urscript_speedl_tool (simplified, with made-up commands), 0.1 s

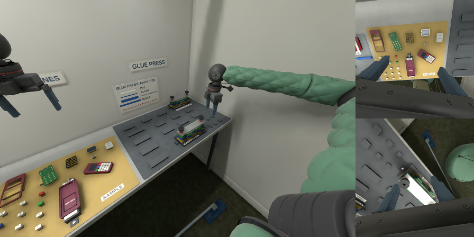R 194 368 600, 0 100 0, 20 0 -98, 70. L -511 228 368, 0 100 0, 92 0 38, 110. Base. Camera 551, 0 58 81, 100 0 0

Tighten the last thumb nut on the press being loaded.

right: speedl(in_tool([0.034, 0.036, -0.030, 0.00, 0.00, 0.00]), a=5)
right: rq_move(92)
left: speedl(in_tool([0.000, 0.000, 0.000, 0.00, 0.00, 0.00]), a=5)
left: rq_move(0)
set_base([0.000, 0.000, 0.00])
